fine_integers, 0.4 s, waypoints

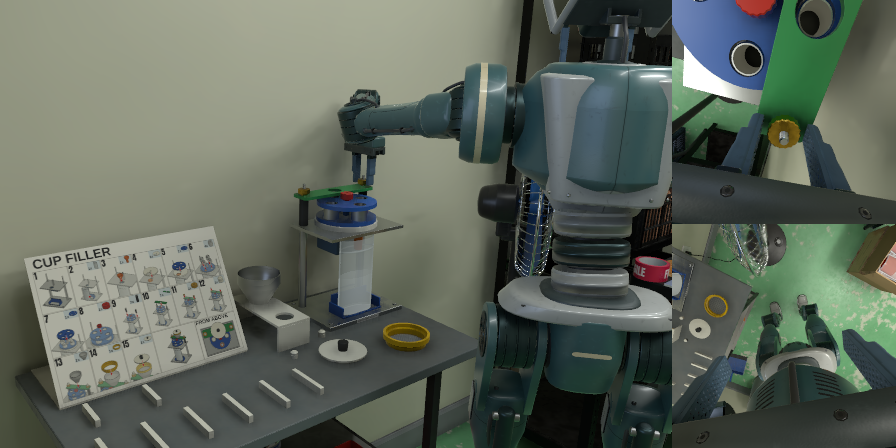R 288 -12 674, 0 0 -100, 0 -100 0, 110. L 544 494 334, 0 0 -100, 61 80 0, 40. Base. Camera -1196 254 705, 95 17 -27, 18 -98 3
28785,-1185,67365,-31413,-3,4,11000,54448,49361,33416,10024,29753,25,4041,0,0,0

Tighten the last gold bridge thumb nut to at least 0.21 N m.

28789,-1193,67371,-31412,-4,4,11000,54511,49328,33417,9513,29895,35,1741,-18,16,0
